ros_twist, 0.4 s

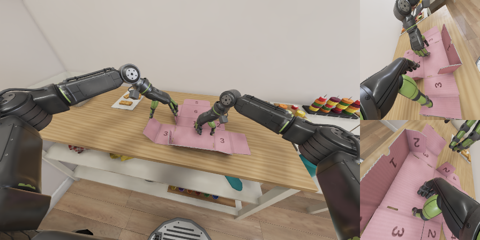R 526 -64 22, -3 -20 -98, 17 96 -20, 42, tips 15 19 124, 21 75 125, 4 76 125, -12 76 122, -28 78 109. L 518 147 127, 0 0 -100, -32 95 0, 96, tips 15 12 123, 21 -104 125, 4 -105 126, -13 -105 122, -28 -99 105. Base. Head 8 43. Camera 101 12 495, 73 10 -68, 14 -99 0

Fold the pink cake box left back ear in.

right_twist: {linear: {x: 0.005, y: -0.001, z: 0.091}, angular: {x: 0.00, y: 0.00, z: 0.00}}
right_gripper: {position: 0.078}
right_thumb: {thumb_x: 0.000, thumb_y: -0.027, thumb_z: 0.001}
right_index: {index_x: -0.001, index_y: 0.035, index_z: -0.012}
right_middle: {middle_x: -0.001, middle_y: 0.032, middle_z: -0.002}
right_ring: {ring_x: 0.000, ring_y: 0.025, ring_z: 0.000}
right_little: {little_x: 0.003, little_y: 0.021, little_z: 0.003}
left_twist: {linear: {x: 0.005, y: -0.001, z: -0.003}, angular: {x: 0.00, y: 0.01, z: 0.00}}
left_gripper: {position: 0.072}
left_thumb: {thumb_x: 0.001, thumb_y: -0.046, thumb_z: 0.003}
left_index: {index_x: 0.000, index_y: 0.034, index_z: 0.003}
left_middle: {middle_x: 0.000, middle_y: 0.039, middle_z: 0.000}
left_ring: {ring_x: 0.000, ring_y: 0.035, ring_z: -0.001}
left_little: {little_x: 0.001, little_y: 0.040, little_z: 0.015}
cmd_vel: {linear: {x: 0.000, y: 0.000}, angular: {z: 0.000}}
head: {pan: 0.00, tilt: 0.00}
